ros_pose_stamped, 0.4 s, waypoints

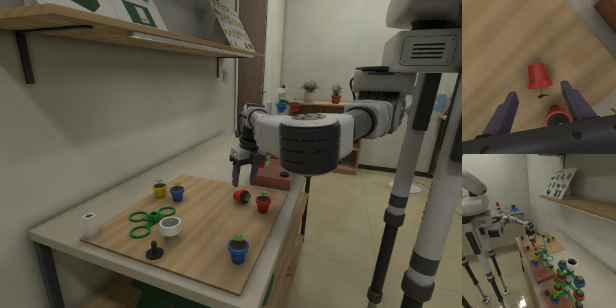R 593 11 95, 15 -8 -99, -51 -86 0, 64. Base. Camera 329 758 434, 37 -88 -30, -92 -39 1
pose: {position: {x: 0.5925, y: 0.0111, z: 0.0953}, orientation: {x: 0.960, y: -0.266, z: 0.082, w: 0.021}}
gripper: {position: 0.0637}
base: {forward: 0.0000, left: 0.0000, turn_left: 0.000}

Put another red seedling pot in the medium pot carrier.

pose: {position: {x: 0.5921, y: 0.0115, z: 0.0356}, orientation: {x: 0.960, y: -0.265, z: 0.090, w: 0.025}}
base: {forward: -0.0002, left: -0.0002, turn_left: 0.000}
